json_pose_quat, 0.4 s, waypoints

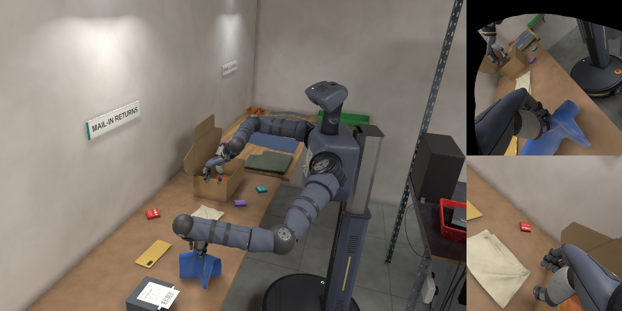R 546 -29 973, 2 0 -100, 99 -13 2, 40, tips 15 19 124, 21 75 125, 4 74 125, -12 75 121, -27 76 110. L 511 407 908, 0 -2 -100, 19 98 -2, 0, tips 15 -37 125, 22 -51 126, 3 -52 126, -13 -47 122, -28 -49 109. Base. Camera 305 1367 1742, 10 -91 -41, -99 -12 3
{"right": {"position": [0.546, -0.029, 0.973], "rotation": [0.008, 0.752, 0.659, 0.006], "gripper": 0.040, "thumb": [0.015, 0.019, 0.124], "index": [0.021, 0.075, 0.125], "middle": [0.004, 0.074, 0.125], "ring": [-0.012, 0.075, 0.121], "little": [-0.027, 0.076, 0.110]}, "left": {"position": [0.511, 0.407, 0.908], "rotation": [0.000, -0.095, -0.995, 0.008], "gripper": 0.000, "thumb": [0.015, -0.037, 0.125], "index": [0.022, -0.051, 0.126], "middle": [0.003, -0.052, 0.126], "ring": [-0.013, -0.047, 0.122], "little": [-0.028, -0.049, 0.109]}, "base": [0.000, 0.000, 0.000]}

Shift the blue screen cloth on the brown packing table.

{"right": {"position": [0.547, -0.029, 0.973], "thumb": [0.015, 0.020, 0.124], "little": [-0.027, 0.077, 0.110]}, "left": {"position": [0.480, 0.273, 0.859], "rotation": [0.000, -0.095, -0.995, 0.009], "thumb": [0.019, -0.071, 0.109], "index": [0.019, -0.031, 0.117], "middle": [0.005, -0.043, 0.121]}}
